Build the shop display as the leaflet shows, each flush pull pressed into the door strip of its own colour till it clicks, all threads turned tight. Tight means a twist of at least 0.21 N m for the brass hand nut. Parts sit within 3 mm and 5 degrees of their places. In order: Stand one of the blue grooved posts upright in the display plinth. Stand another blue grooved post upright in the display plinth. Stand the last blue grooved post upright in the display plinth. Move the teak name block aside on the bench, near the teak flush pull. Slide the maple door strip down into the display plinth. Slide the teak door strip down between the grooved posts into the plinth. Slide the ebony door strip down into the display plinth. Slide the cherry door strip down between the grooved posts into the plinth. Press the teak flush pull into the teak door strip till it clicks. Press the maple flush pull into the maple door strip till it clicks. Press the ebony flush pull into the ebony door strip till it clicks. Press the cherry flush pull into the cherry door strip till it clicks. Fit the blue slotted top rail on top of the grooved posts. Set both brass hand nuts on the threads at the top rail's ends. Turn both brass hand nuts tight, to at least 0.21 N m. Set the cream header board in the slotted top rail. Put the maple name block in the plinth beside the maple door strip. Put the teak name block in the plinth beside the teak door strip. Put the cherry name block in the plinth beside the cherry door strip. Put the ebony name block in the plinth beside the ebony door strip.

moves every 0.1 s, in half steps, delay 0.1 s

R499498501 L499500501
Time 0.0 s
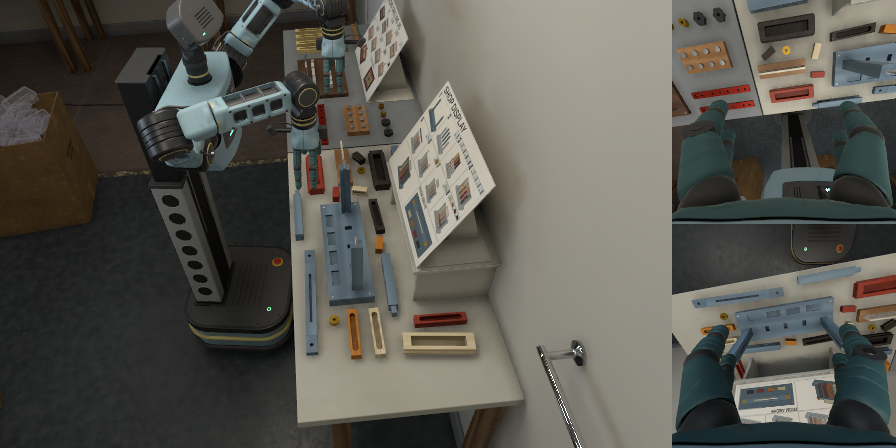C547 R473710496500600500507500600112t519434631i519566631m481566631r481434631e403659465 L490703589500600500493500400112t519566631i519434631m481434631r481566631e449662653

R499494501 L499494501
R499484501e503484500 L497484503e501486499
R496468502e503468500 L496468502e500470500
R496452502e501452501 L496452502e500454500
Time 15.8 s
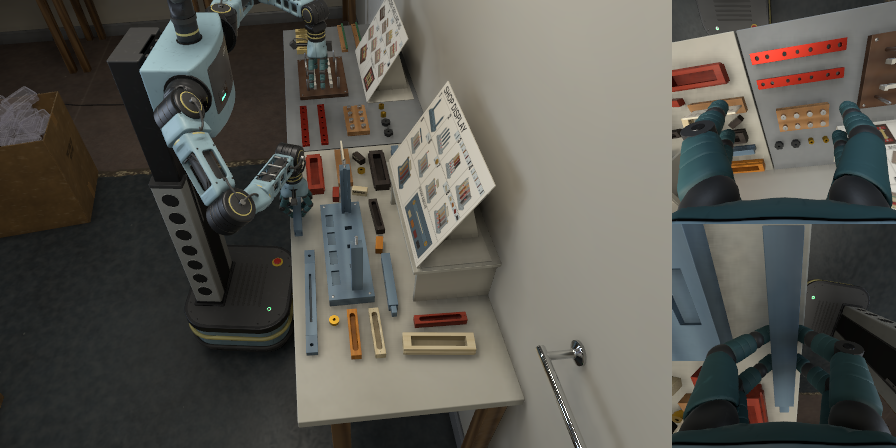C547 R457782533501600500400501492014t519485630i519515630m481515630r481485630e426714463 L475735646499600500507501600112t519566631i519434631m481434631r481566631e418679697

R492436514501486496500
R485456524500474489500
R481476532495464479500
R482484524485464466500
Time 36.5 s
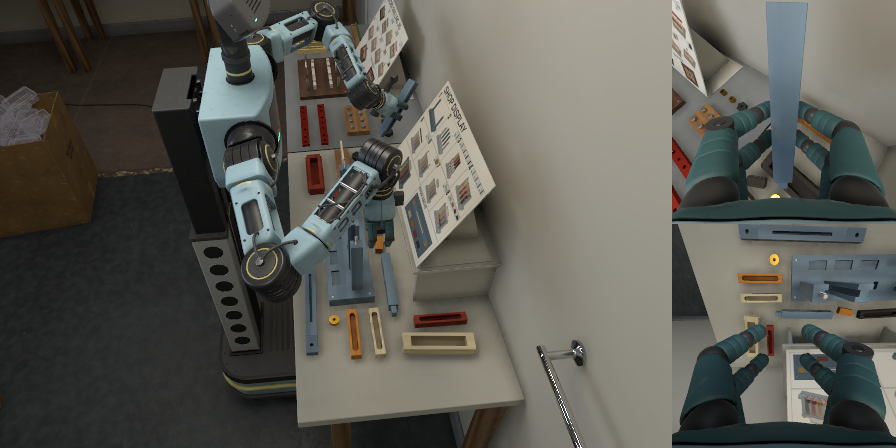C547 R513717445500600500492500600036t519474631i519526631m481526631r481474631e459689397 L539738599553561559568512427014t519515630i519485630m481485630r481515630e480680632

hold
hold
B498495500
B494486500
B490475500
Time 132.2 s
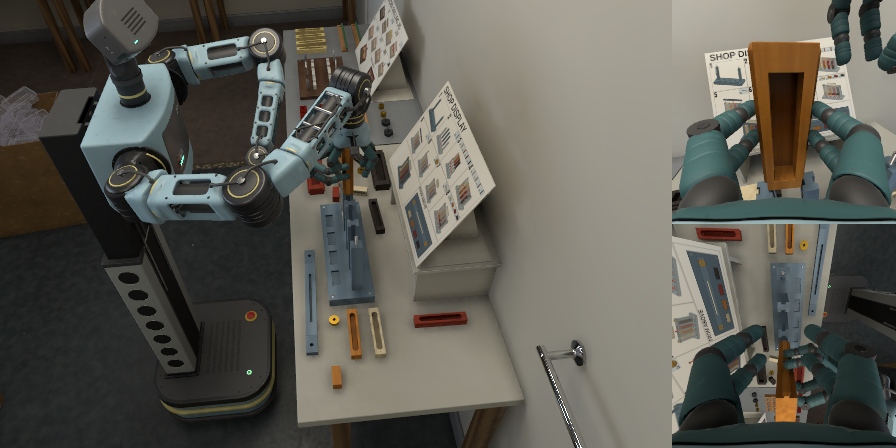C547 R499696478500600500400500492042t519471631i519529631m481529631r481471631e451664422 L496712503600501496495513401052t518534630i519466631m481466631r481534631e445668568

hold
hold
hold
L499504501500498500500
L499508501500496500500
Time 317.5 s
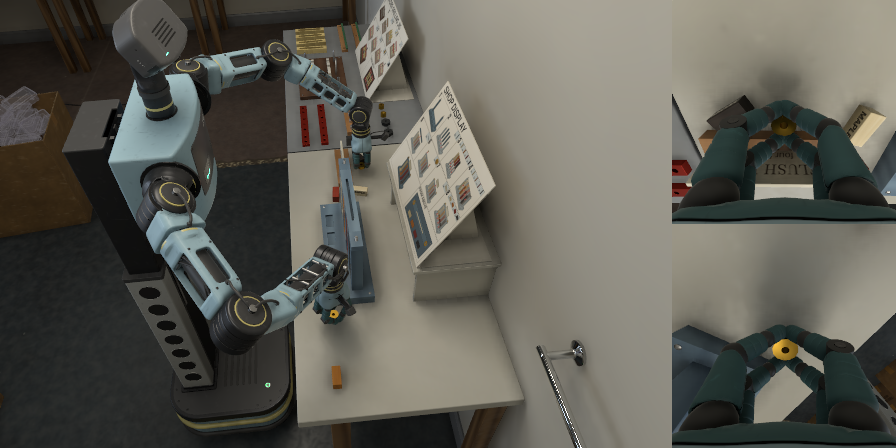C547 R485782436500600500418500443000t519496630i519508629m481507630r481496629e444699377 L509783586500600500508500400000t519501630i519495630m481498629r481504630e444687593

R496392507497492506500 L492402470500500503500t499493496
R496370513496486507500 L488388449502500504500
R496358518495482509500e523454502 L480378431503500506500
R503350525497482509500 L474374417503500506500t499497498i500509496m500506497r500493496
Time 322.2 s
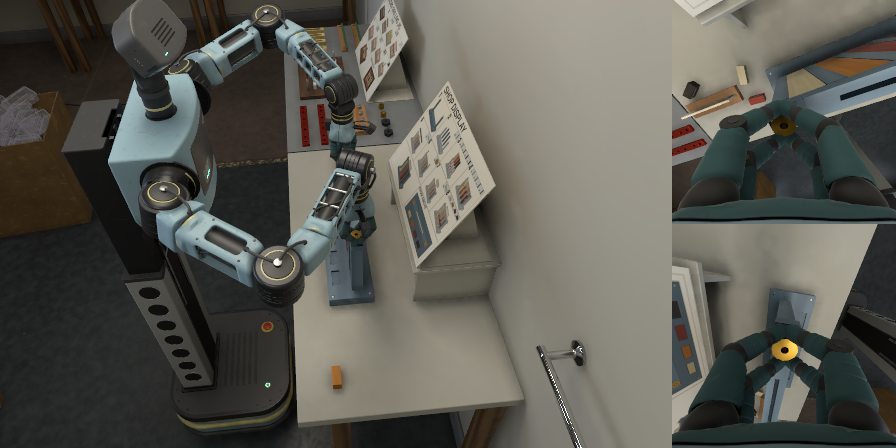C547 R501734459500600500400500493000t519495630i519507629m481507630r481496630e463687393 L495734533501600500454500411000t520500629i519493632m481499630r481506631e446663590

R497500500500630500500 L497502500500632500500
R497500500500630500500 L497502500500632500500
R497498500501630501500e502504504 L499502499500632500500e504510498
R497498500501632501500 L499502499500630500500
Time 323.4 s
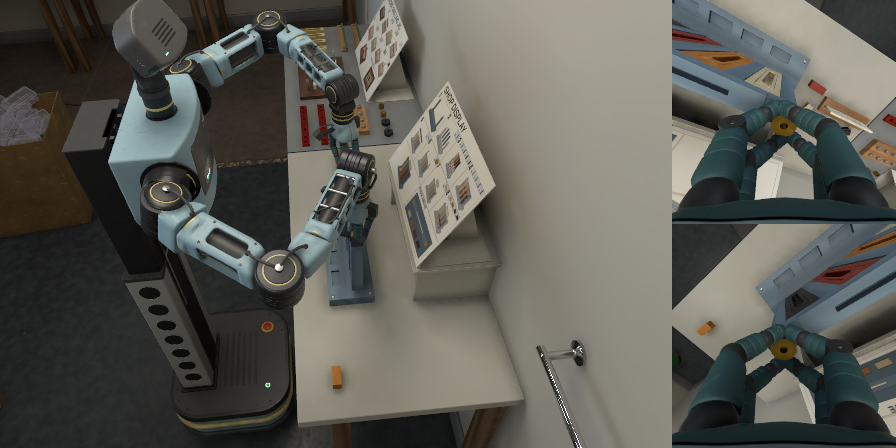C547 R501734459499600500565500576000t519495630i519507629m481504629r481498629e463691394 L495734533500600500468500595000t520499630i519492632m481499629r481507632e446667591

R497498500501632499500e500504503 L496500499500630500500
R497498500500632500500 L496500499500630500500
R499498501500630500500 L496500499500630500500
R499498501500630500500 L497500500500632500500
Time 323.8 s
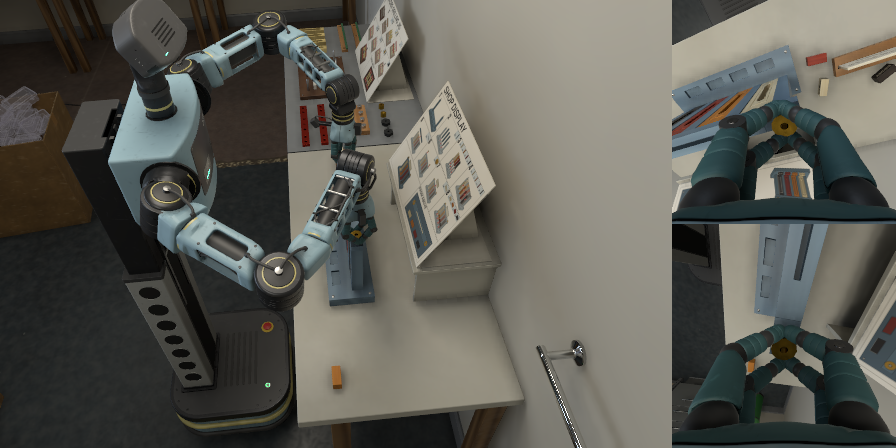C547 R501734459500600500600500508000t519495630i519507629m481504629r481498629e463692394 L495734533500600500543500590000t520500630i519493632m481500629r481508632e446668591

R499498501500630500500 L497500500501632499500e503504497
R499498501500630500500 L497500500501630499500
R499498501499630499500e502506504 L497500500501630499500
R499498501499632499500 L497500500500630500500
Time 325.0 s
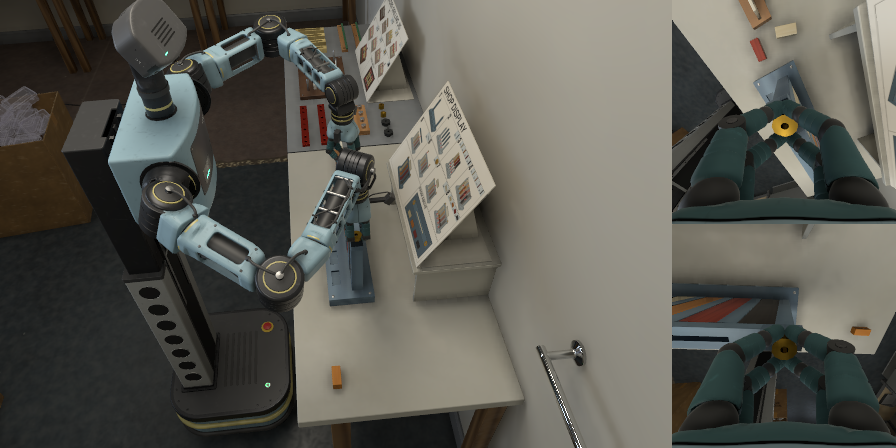C547 R501734459500600500532500405006t519489630i519511630m481510630r481490630e462695395 L495734533500600500598500480003t519510631i519491630m481492630r481510631e446669591

R499500499499360499500t500496500i500504500m500506501r500495500 L497498500500360500500t499505500i500493500m500493500r500505500
R497498500500360500500t500499500i500501500m500501500r500499500 L497498500500360500500t500501500i500498500m500498500r500501500
R497498500500362500500t500501500m500499500 L497500500500360500500t500498500m500501500
R497498500500362500500r500501500 L497500500500360500500i500501500
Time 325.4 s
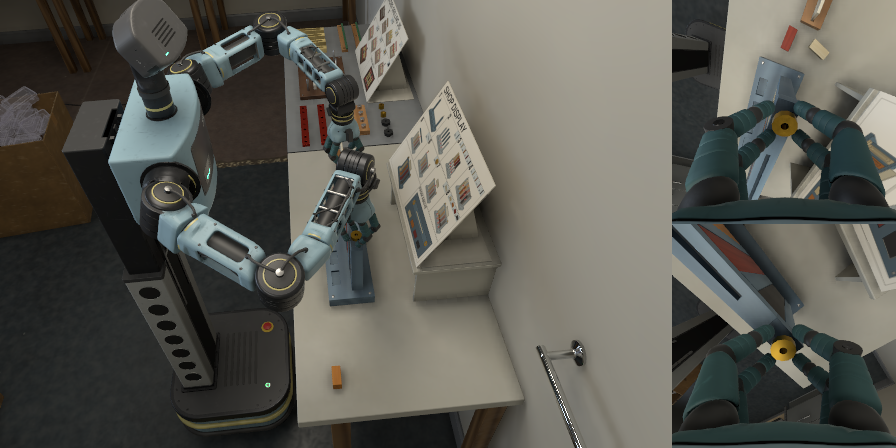C547 R501734459500600500592500460017t519483631i519516631m481517631r481483631e463693394 L495734533500600500581500559018t518517631i519483631m481483631r481517631e446668591

R499500499500362500500t500501500e501486499 L500498500500360500500e501494496
R497500500500360500500 L500498500500362500500
R497498500500360500500 L499498499500362500500
R497498500500360500500 L497500500500362500500e503492494
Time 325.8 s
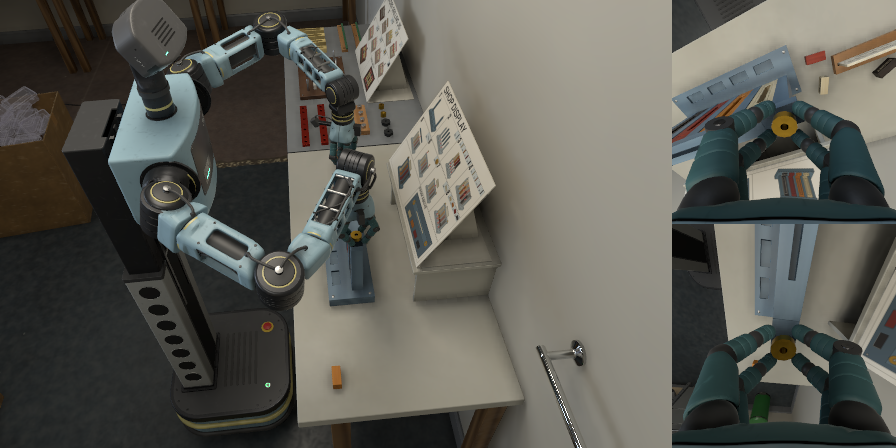C547 R501734459500600500591500541016t519484631i519516631m481516631r481484631e463691394 L495734533500600500510500599016t519516631i519483631m481484631r481516631e446667591

R497498500500362500500 L497498500500360500500
R497500500500362500500 L497498500500360500500
R497500500500362500500 L497498500500360500500e500496500
R499500499500360500500 L497498500500362500500
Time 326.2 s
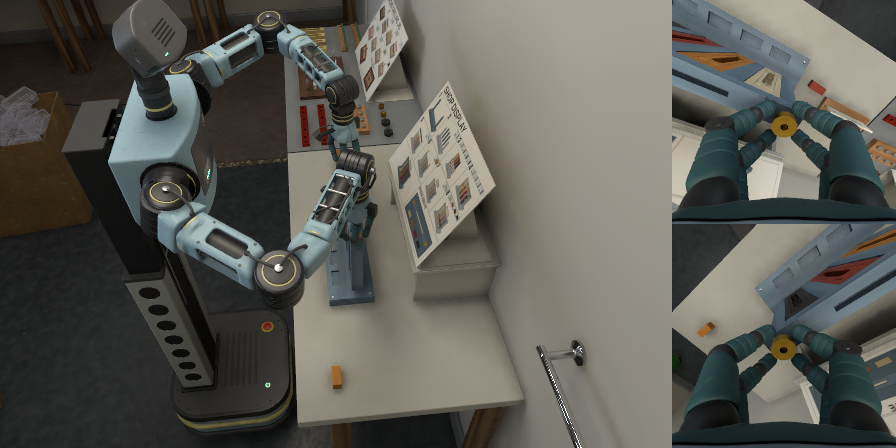C547 R501734459500600500531500595016t519484631i519516631m481516631r481484631e463690393 L495734533499600500433500574016t519516631i519484631m481484631r481516631e446666590

R499498499500360500500 L497500500500362500500e500490497
R497498500500360500500e503488500 L497500500499362499500
R497498500500362500500 L497498500499360499500
R497498500499362499500 L497498500500360500500
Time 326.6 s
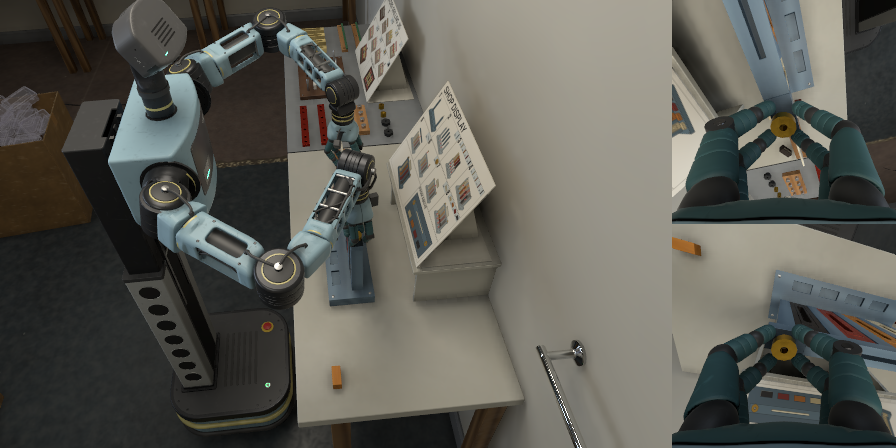C547 R501734459500600500450499587016t519484631i519516631m481516631r481484631e463688393 L495734533500600500400500501016t519516631i519484631m481484631r481516631e446664590

R497498500499362499500 L497498500500360500500e501492496
R499498501499360499500 L497500500500362500500
R497500500500360500500 L497498500500362500500
R497500500500360500500 L497498500500362500500e501490496
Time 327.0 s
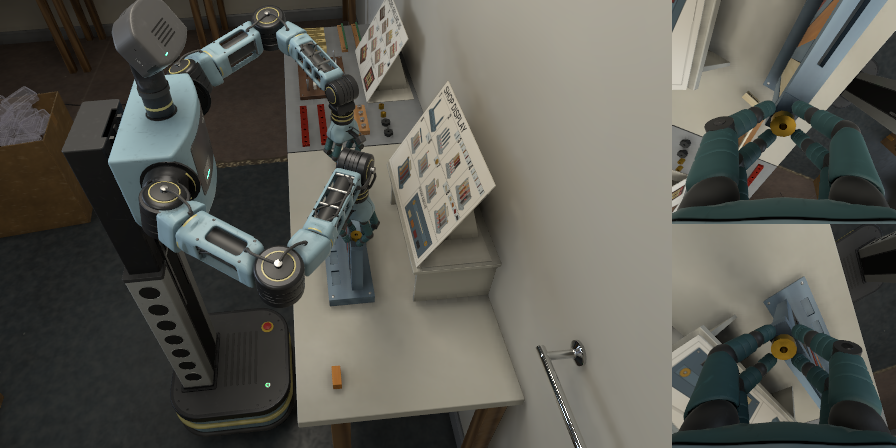C547 R501734459500600499402500522016t519484631i519516631m481516631r481484631e463687393 L495734533500600500432500427016t519516631i519484631m481484631r481516631e446663590

R497500500500362500500t500504500i500496500m500495500r500505500 L497498500500360500500t500496500i500504500m500504500r500495500
R499498499500362500500 L497500500500360500500
R499498499500370500500t500505500i500496500e501490499 L497500500500368500500m500504500r500495500e503492494
R499498499500406500500t500505500i500496500m500495500r500505500 L499500499500408500500t500496500i500504500m500504500r500495500
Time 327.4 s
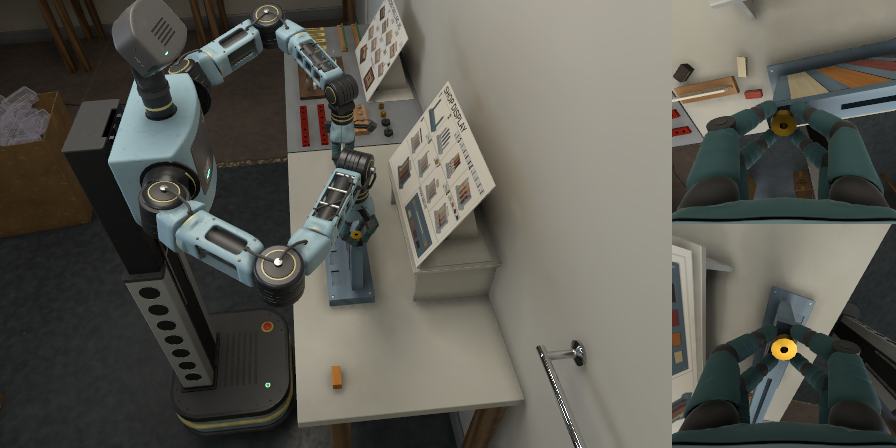C547 R501734459500600500418500443010t519487631i519513631m481513631r481487631e463686393 L495734533500600500509500400010t519513631i519486631m481487631r481512631e446662590

Rt500505500i500496500m500495500r500505500 L499498499501452499500i500504500m500504500r500495500
Rt500505500i500496500r500505500 Lt500496500m500504500r500495500
Rt500505500i500496500m500495500r500505500 Lt500496500i500504500m500504500r500495500
Ri500496500m500495500 Lt500496500i500504500m500504500
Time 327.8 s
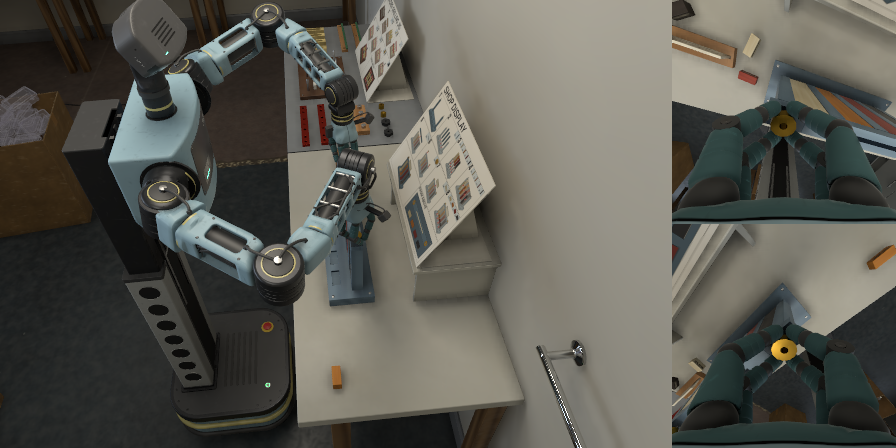C547 R501734459500600500440500420000t519493631i519509631m481509631r481492631e463685393 L495734533501600500539500408003t519509631i519490631m481491631r481507631e446661589

R497500500501508499500i500495500r500504500 L497498500500508500500t500496500i500504500m500504500
R497500500500546500500t500504498i500494498m500494497r500506497 L497500500500548500500t500496500i500505500m500504500
R497500500500590500500t500508496i500489495m500489494r500512494 L497500500500592500500t500497499i500504498m500505498r500494497e500508503
R497500500500624500500t500509496i500488494m500487494r500513494 L497500500500624500500t500494497i500510496m500510496r500488495
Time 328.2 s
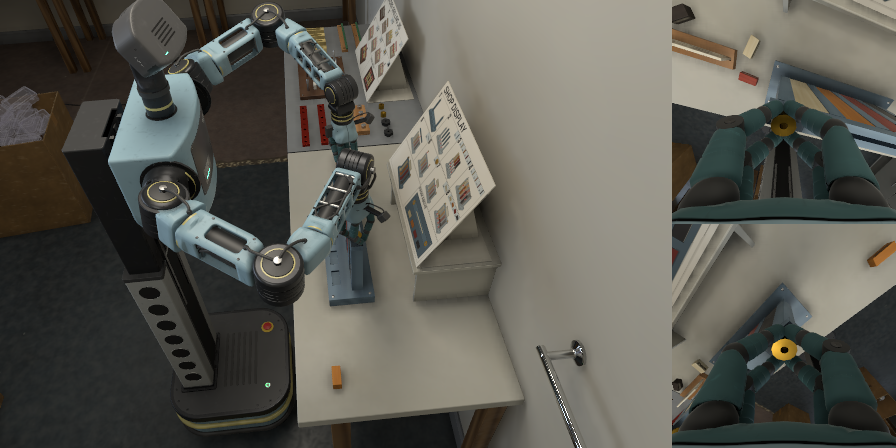C547 R501734459500600500429500430000t519494631i519507631m481507632r481494631e463686393 L495734533501600500525500403000t519506631i519492632m481493632r481507632e446662589

R497498500500636500500t500510496i500487494m500486494r500513494 L497500500500636500500t500492496i500514493m500514493r500483492
R497498500500638500500m500486493r500514493 L497498500500638500500e501510501
R497498500500638500500e503502506 L497498500500640500500
R497498500500640500500m500488494r500511495 L497498500500640500500
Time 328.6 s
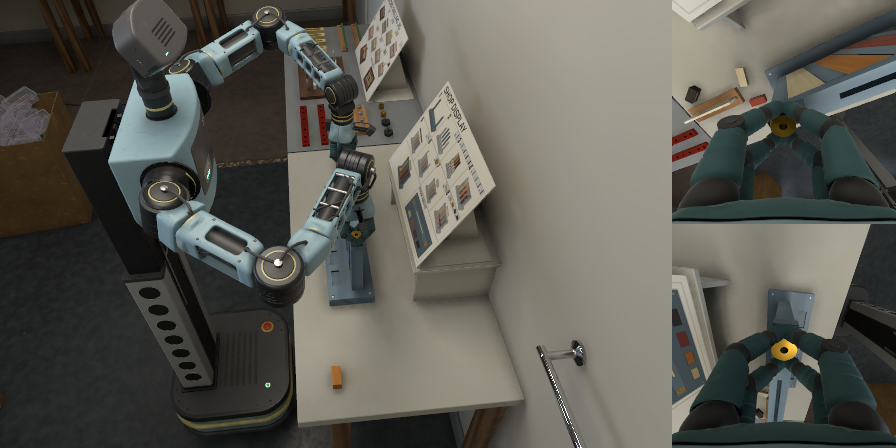C547 R501734459500600500401500512000t520497631i519504630m481504630r481498630e463687393 L495734533500600500439500421000t519504630i519493631m481494631r481505632e446663590

R497498500500640500500i500489494 L497498500500640500500
R497498500500640500500 L497498500500638500500e501510501
R497498500500638500500t499508496 L497498500500638500500
R497498500500638500500r500511494 L499498499500640500500e503504497
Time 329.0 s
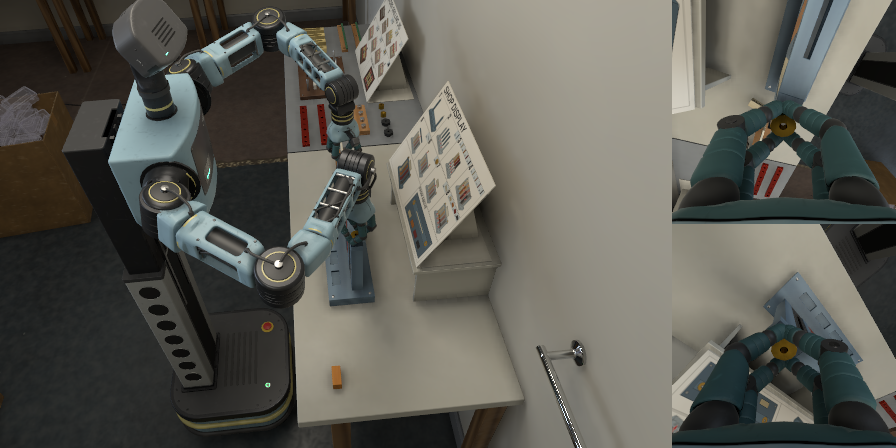C547 R501734459500600500434500575000t520497631i519504630m481504631r481498630e463688393 L495734533500600500402500481000t519504630i519493631m481494631r481505632e446665590

R497498500500638500500e502506504 L499498499500640500500
R497498500500640500500 L499498499500640500500
R497498500500640500500 L497498497500640500500
R497498500500640500500 L497498497500640500500e503510500
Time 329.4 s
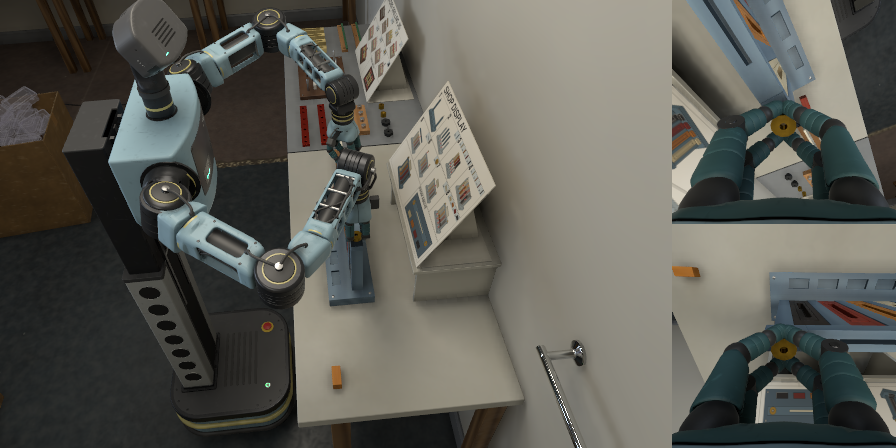C547 R501734459500600500511500599000t520497631i519504630m481504631r481498630e463690394 L495734533500600500420500560000t519504630i519493631m481494631r481505632e446666590

R497496500500638500500 L497498497500640500500
R497498500501638499500e500504503 L496498499500638500500e503504497
R497498500501638499500 L496498499500638500500
R497496500501640499500 L496498499500640500500
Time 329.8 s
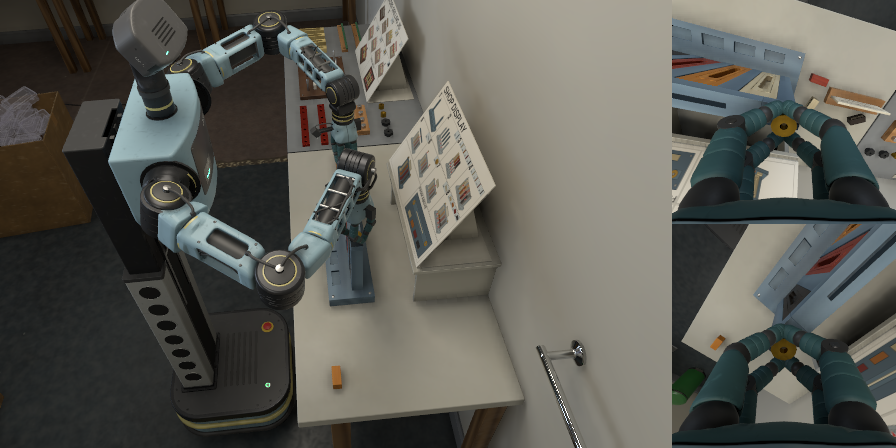C547 R501734459500600500581500559000t520497631i519504630m481503631r481498630e463691394 L495734533500600500491500600000t519504630i519493631m481494631r481505632e446667591

R497496500500640500500 L496498499500640500500e503504497
R497496500500640500500 L496498499500640500500
R497496500500640500500e502506504 L496498499500640500500
R497496500501640499500 L496498499500640500500
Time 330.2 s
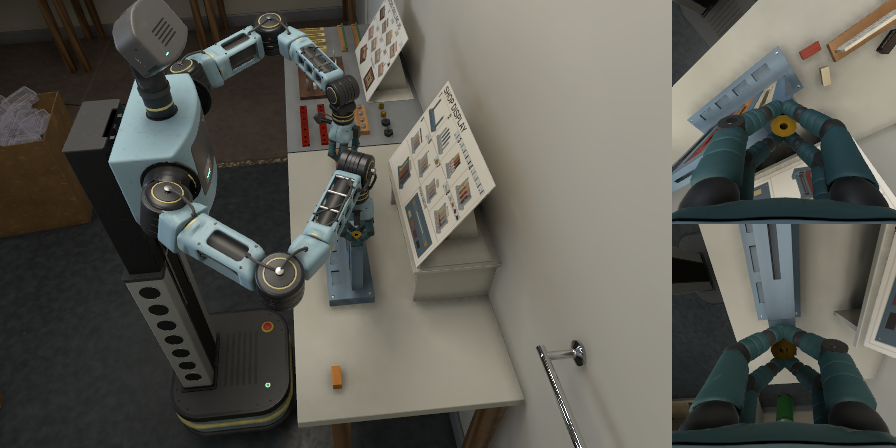C547 R501734459500600500598500480000t520497631i519504630m481504631r481498630e463693394 L495734533500600500567500574000t519504630i519493631m481494631r481506632e446668591

R499496501500638500500 L496498499500640500500e503502497
R499498501500638500500 L496498499500640500500
R499496501500638500500 L496498499500640500500
R499496501499640499500 L496498499499640499500e500502500
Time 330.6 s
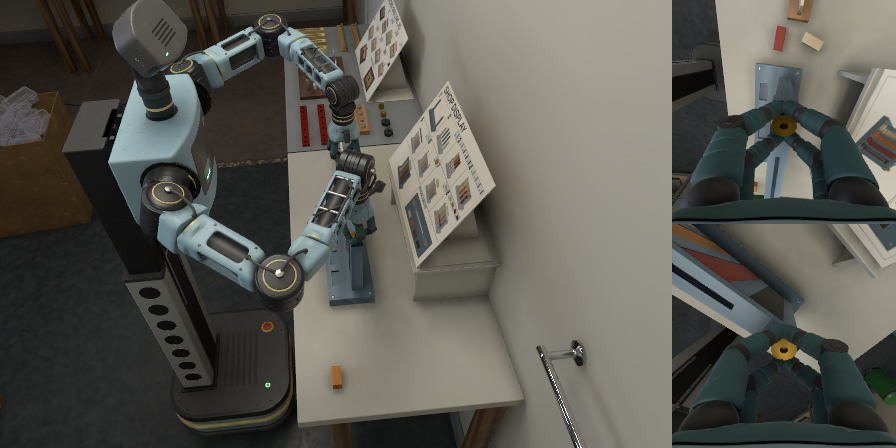C547 R501734459500600500551501414000t520497631i519504630m481504631r481498630e462695395 L495734533500600501600500499000t519504630i519493631m481494631r481505632e446669591

R499496501499624499500 L496498499499624499500
R499496499499548499500t499503498i500494497m500493496r500505497 L496498499499546499500t499497498i500508496m500507496r500491495
R499496499500458500500t499494500i500504500m500503499r500494500e501492499 L497498500500458500500t499505500i500499499m500498499r500502498
R499496499501392499500t499487501i500510501m500510500r500487501 L497498500500392500500t499511501i500492500m500491500r500509499
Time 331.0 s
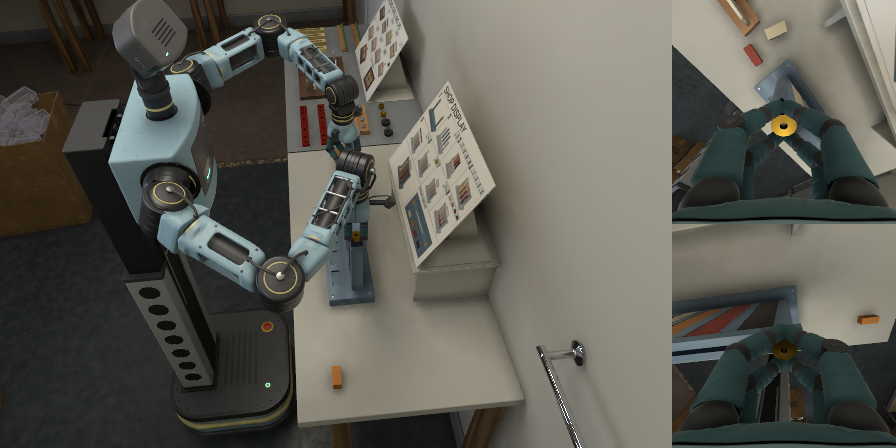C547 R501734459500600500504500400000t520497630i519505630m481504630r481497630e462696395 L495734533500600500588500453000t519506630i519494630m481493631r481506631e446669591

R497496500501366499500t499486501i500511501m500513501r500486501 L496498499500368500500t500511501i500490501m500491500r500510500
R499498499500360500500t499488501i500510501m500513501r500488501 L496498499500362500500t500509500i500489501r500510500e504492493
R500500500500360500500t500496500i500505500r500494500e503486497 L497500500501360501500t500503500
R500500500500360500500i500502500m500502500r500498500 L499498501501360501500i500498500r500502500
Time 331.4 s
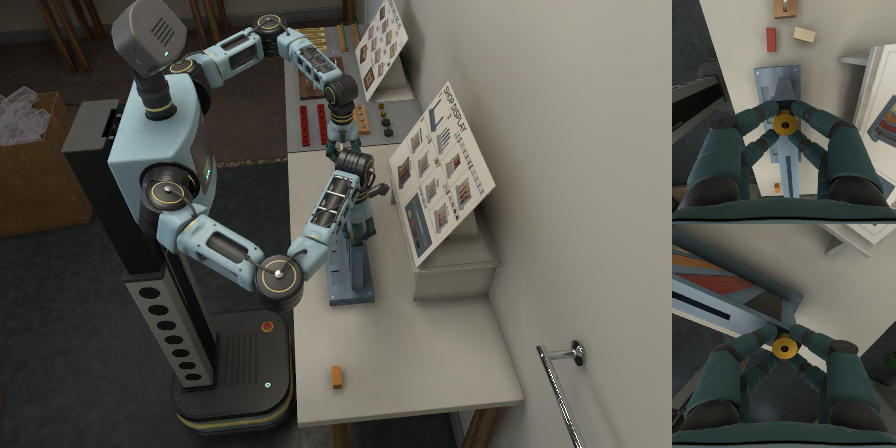C547 R501734459500600500568500427017t518483631i519516631m481516631r481484631e463694394 L495734533500600500598500520016t519517631i519484631m481485631r481515631e446668591

R497500500500360500500t500502500i500499500m500499500r500501500 L500498500500360500500t500499500i500501500
R496498499500360500500i500499500 L497498500500360500500
R497498500500360500500m500498500 L497500500500360500500
R497498500500362500500e503488500 L497500500500362500500e503496497
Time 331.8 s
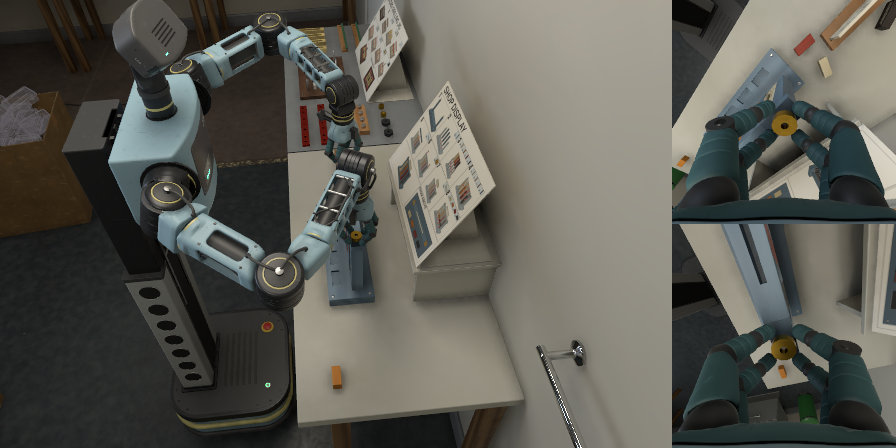C547 R501734459500600500600500502016t519484631i519516631m481517631r481484631e463692394 L495734533500600500550500586016t518516631i519484631m481484631r481516631e446668591

R497500500500362500500 L499500501500362500500
R499500499500362500500 L499498499500362500500e501488496
R499498499500360500500 L497498500500360500500
R499498499500360500500 L497498500500360500500
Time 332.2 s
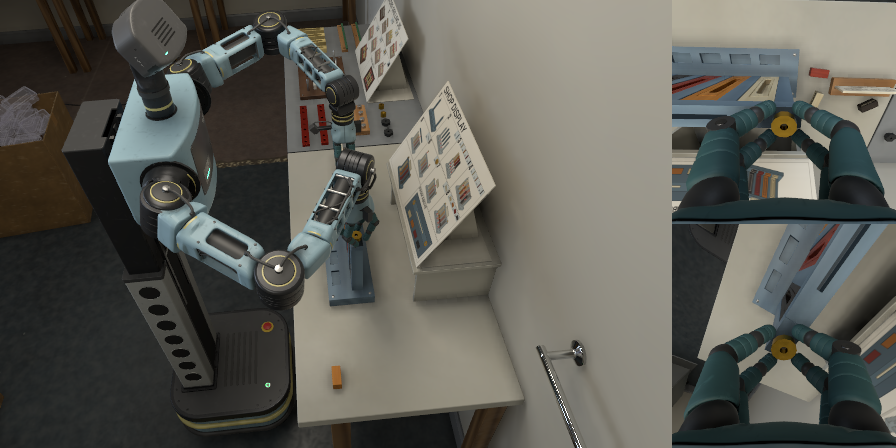C547 R501734459500600500558500581016t518484631i519516631m481516631r481484631e463690394 L495734533500600500460500592016t519516631i519484631m481484631r481516631e446666590

R497498500500360500500 L497498500500360500500e501492496
R497500500500362500500e503486500 L497498500500362500500
R499498501500362500500 L497498500500362500500
R497498500500362500500 L497498500499362499500
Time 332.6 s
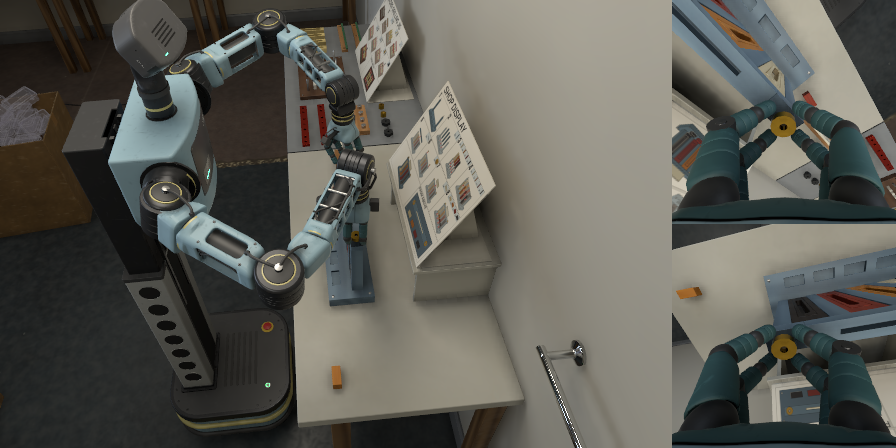C547 R501734459500600500489500599016t518484631i519516631m481516631r481484631e463688393 L495734533499600500409499542016t519516631i519484631m481484631r481516631e446665590

R497498500500360500500 L497500500499360499500
R497498500500360500500 L497500500500360500500e500492497
R497498500499360499500 L497500500500360500500
R497500500499362499500 L499498499500362500500
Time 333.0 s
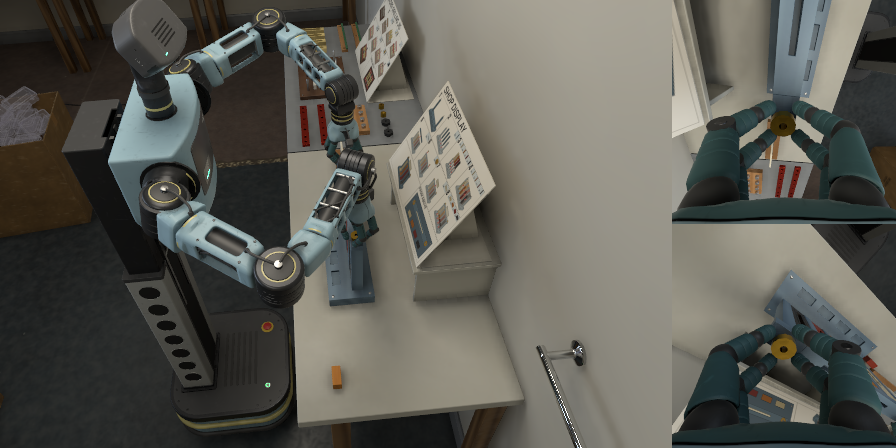C547 R501734459499600500419500559016t518484631i519516631m481516631r481484631e463688393 L495734533500600499408500461016t519516631i519484631m481484631r481516631e446664590

R497500500500362500500e501490501 L499498499500362500500e501490496
R497500500500362500500 L497498500500362500500
R499498499500360500500t500505500i500494500m500495500r500505500 L497498500500360500500t500495500i500505500m500505500r500495500
R497498500501360499500 L497498500500360500500e501492496
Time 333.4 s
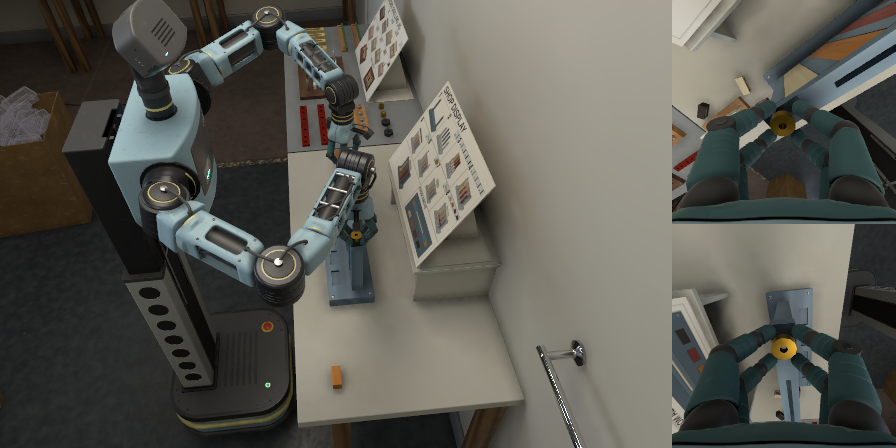C547 R501734459500600499402500480016t518484631i519516631m481516631r481484631e463686393 L495734533500600499467500406016t519516631i519484631m481484631r481516631e446662590

R497498500500368500500t500506500m500495500r500505500 L497498500500368500500t500495500i500505500m500505500r500495500
R497498500500408500500t500506500i500494500m500495500r500505500 L497498500501408499500t500495500i500505500m500505500r500495500
R499498499500452500500t500506500i500499500m500495500r500505500 L497500500500452500500t500495500i500505500m500505500r500495500
Rt500506500m500495500r500505500 Lt500495500i500505500m500505500r500495500
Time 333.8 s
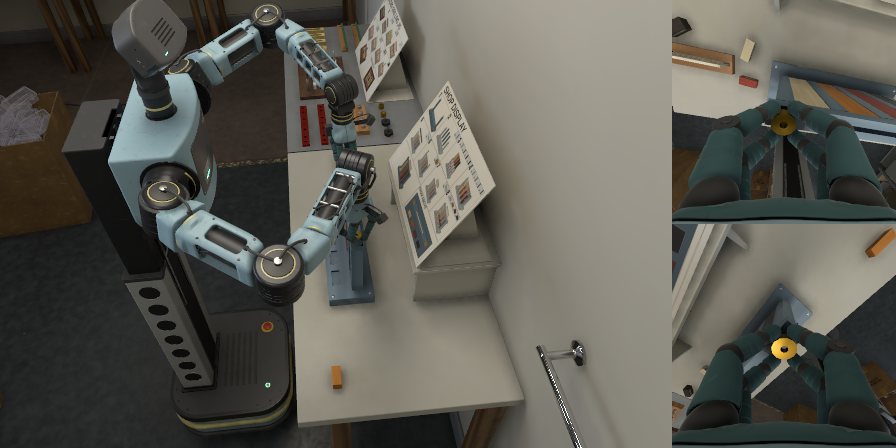C547 R501734459500600500438500422002t518491631i519509631m481510631r481490631e463686393 L495734533501600500535500406004t519510631i519490631m481490631r481510631e446661589

Rt500502500i500499500 Lt500495500i500506500m500505500r500495500
R497500500t500504498i500492497m500494497r500506497 Lt500497499i500504499m500504499r500496499
Rt500507496i500486495m500489495r500511495 Lt500493497i500510496m500509496r500491496
Rr500510495 Lt500492496i500512494m500511495r500489495
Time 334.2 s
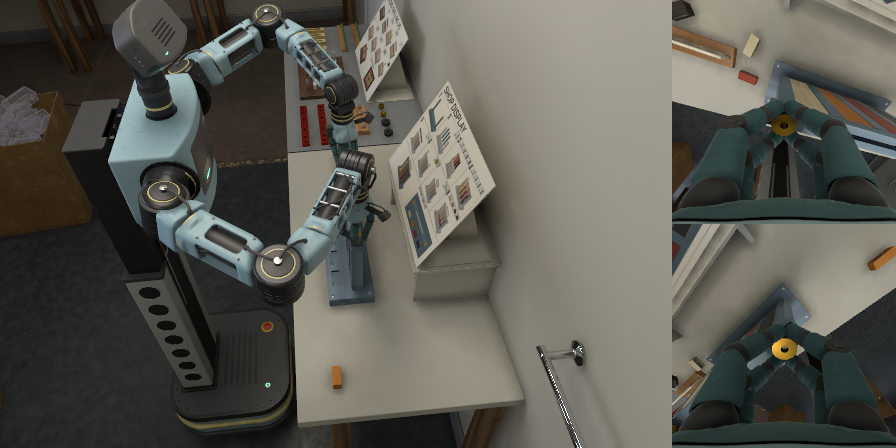C547 R501734459500600500440500420000t519495631i519507631m481507631r481494631e463686393 L495734533500600500538499407000t519507631i519493632m481493631r481507631e446662590

R497498500500526500500 L497498500501526499500i500511495
R497498500500570500500 L497498500501570499500e503502497
R497498500500610500500 L496498499500610500500
R497498500500630500500r500507497e501498501 L496498499500632500500t499495498i500510495m500508496r500491496
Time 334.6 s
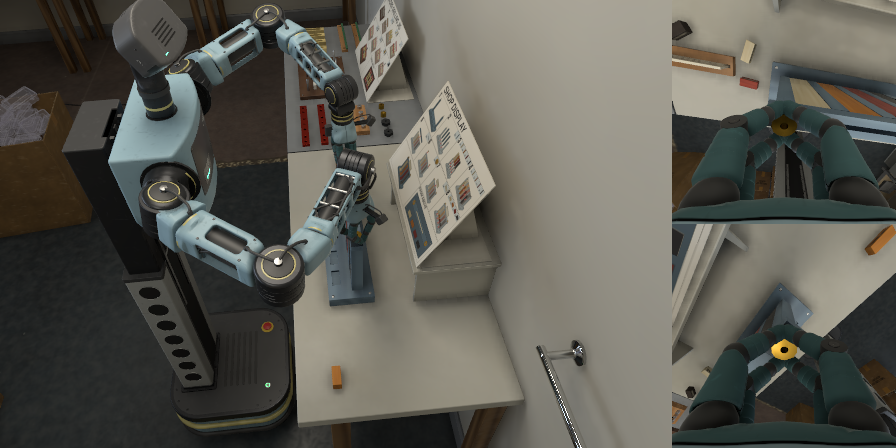C547 R501734459500600500418500443000t519497630i519504630m481504630r481496630e463687393 L495734533501600500506500400000t519503630i519495631m481497630r481504630e446662590

R497498500500638500500t499505498i500491495m500491496r500508496 L497498500500638500500t499494497i500511494m500509495r500490495e503510500
R497498500499638499500t499506498i500489495m500490495r500510496 L497498500500640500500t499494497i500513494m500511495r500489495
R497498500500640500500t499506497i500489494m500489494r500510495 L497498500500640500500
R497496500500640500500 L497498500500638500500i500512494e501510501
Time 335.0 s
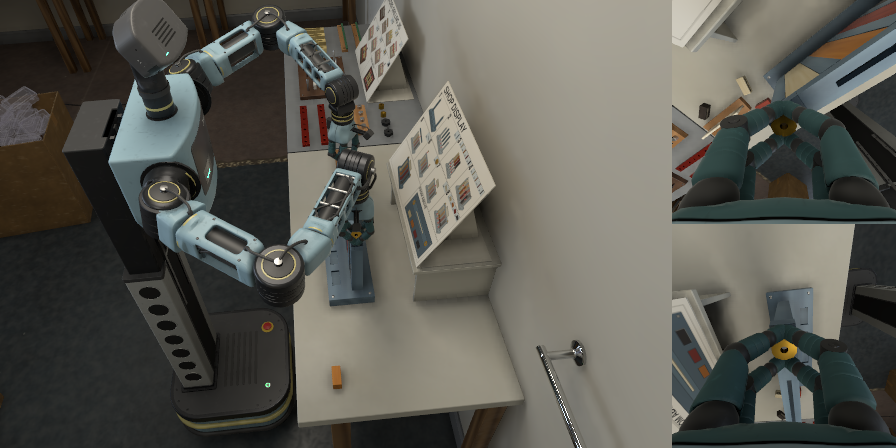C547 R501734459500600500402500522000t519497630i519503630m481504630r481497630e463687393 L495734533500600500431500428000t519503630i519496631m481497630r481503630e446664590

R497498500500640500500t499507497m500489495 L496498499499638499500
R497496500500638500500 L496498499500638500500e503502497
R497496500500638500500 L496498499500640500500
R497496500500640500500 L496498499500640500500
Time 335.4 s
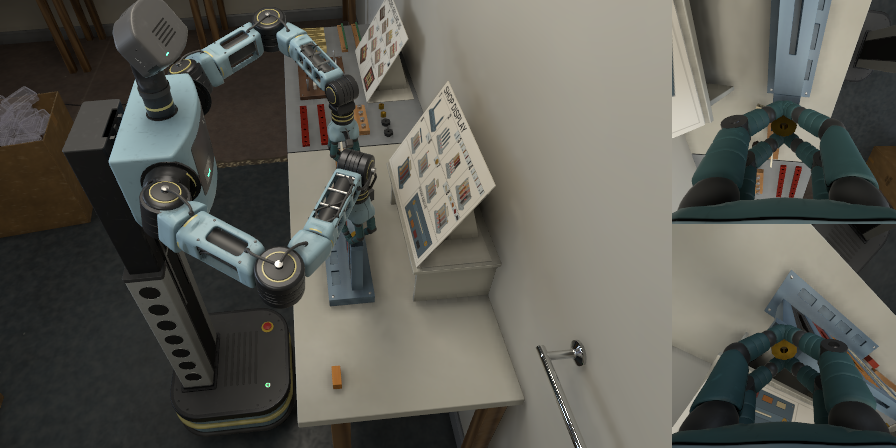C547 R501734459499600500450500587000t519497630i519504630m481503630r481497630e463688393 L495734533500600500400500502000t519502629i519496631m481497630r481503630e446665590

R497496500500640500500i500488495 L496498499500640500500e503510500
R497498500500640500500 L496498499500640500500
R497498500500638500500i500489495 L496496499500640500500
R497498500500640500500t499506497i500490495m500491496r500508496e502504504 L496498499500640500500e503506497
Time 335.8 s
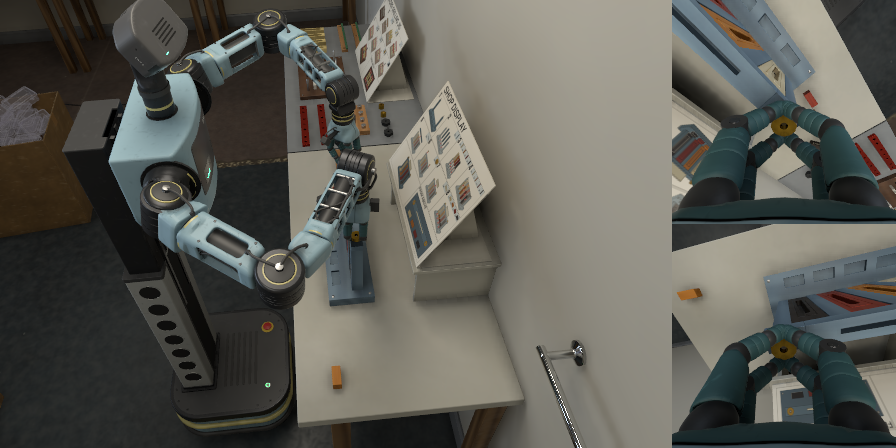C547 R501734459499600500531500595000t519497631i519503631m481503630r481497630e463690394 L495734533500600500435500576000t519502629i519496631m481498630r481503631e446667591

R497498500500640500500 L496498499500640500500
R497496500500640500500 L496496499500640500500
R497496500499638499500t499507497i500490495r500509496 L496496499500638500500e504504496
R497496500499638499500 L496496499500638500500
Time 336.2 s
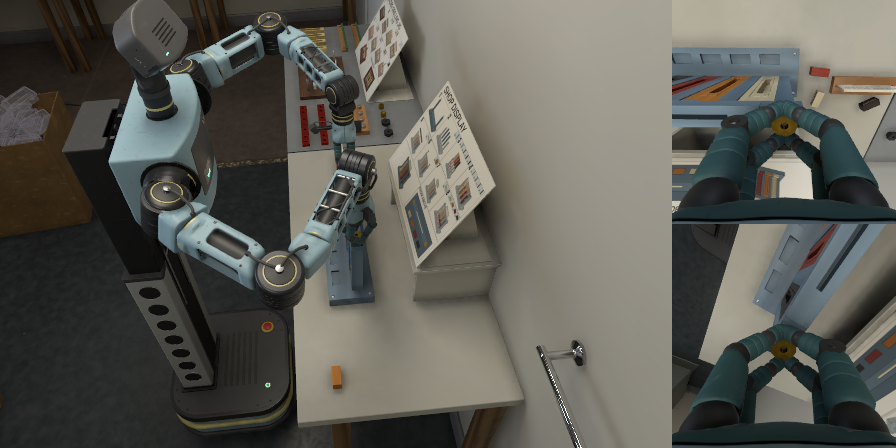C547 R501734459499600500591501541000t519496631i519503631m481503630r481497630e463691394 L495734533500600500513500599000t519502629i519496630m481498630r481504631e446668591

R497498500500638497500m500491495 L496496499500640500500
R497498500501640499500t499506497i500492496m500492496r500507496e500506503 L497498500500640500500e503504497
R497498500501640499500m500493496 L497498500500640500500
R497496500500640500500 L497496500501638499500
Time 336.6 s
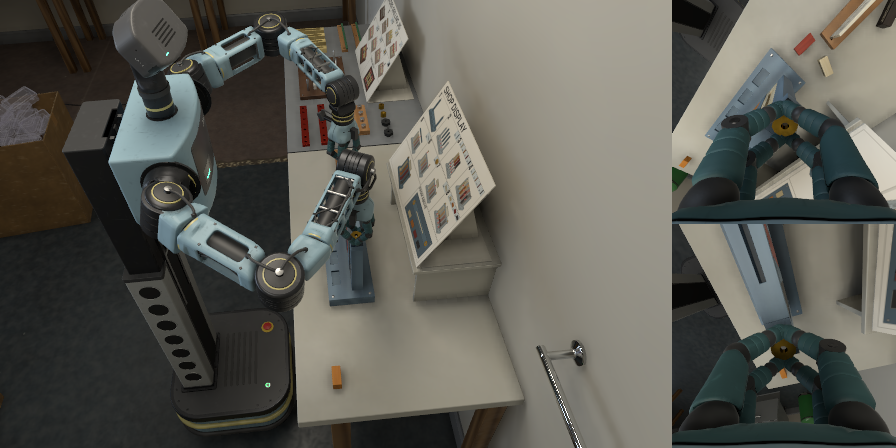C547 R501734459500600501587500451000t519497630i519503631m481504630r481497630e463693394 L495734533500600500587500549000t519502629i519497630m481498630r481505631e446668591

R497496500500640500500t499506497i500490495m500491495r500509496 L497496500501640499500
R499496501500640500500t499507497i500489495m500490495 L497498500501640499500e501500499
R497496500500640500500i500489494m500489495r500510495 L497498500500640500500
R499496501500638500500i500490495m500490496r500509496 L497496500500640500500
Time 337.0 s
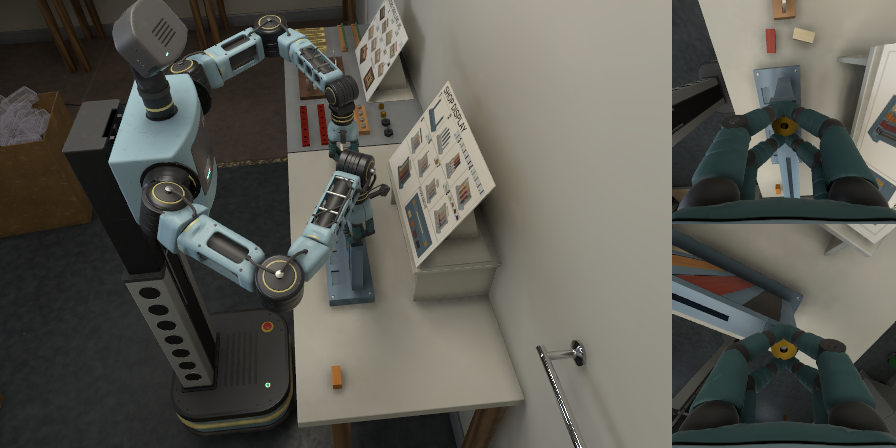C547 R501734459500600500532500405000t519497631i519503631m481504630r481497630e462695395 L495734533500600501598500478000t519502629i519496630m481498630r481504631e446669591

Rt499505497i500492495m500492496r500507496 L497496500500590500500t499496498i500510495m500508495r500490494
R497496500499500499500t499498499i500500498m500500498r500499499e503494503 L497496500500500500500t499503500i500501498m500499498r500498497
R497496500499420499500t499490501i500509500m500509500r500490501e504484498 L499496499500418500500t499511501i500491500m500489500r500508499
R497496500500374500500t499487501i500512501m500512501r500487501 L499496499500376500500t499513502i500488501m500486502r500512501
